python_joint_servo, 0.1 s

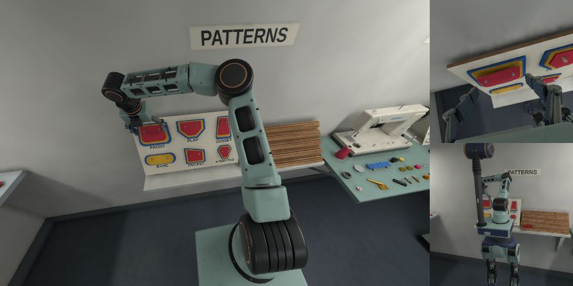R joints 4 57 77 86 -75 77 79, 549 339 298, 33 0 -94, -1 -100 0, 118. Torso joints 438. Base. Head -10 48. Camera -2 121 773, 66 -12 -74, -18 -98 0
arm.servo_j([0.074, 1.003, 1.335, 1.499, -1.311, 1.337, 1.381])
arm.gripper.move(0.118)
torso.move(0.438)
base.move(0.000, 0.000, 0.000)
head.move(-0.176, 0.837)

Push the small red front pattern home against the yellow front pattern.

arm.gripper.move(0.090)
